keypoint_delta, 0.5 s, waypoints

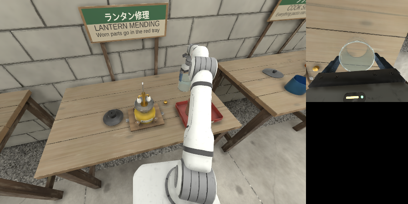R 266 572 779, 0 100 0, 91 0 42, 104. Camera 676, 0 74 67, 100 0 0

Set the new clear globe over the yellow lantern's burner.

R484427484510500504491500497
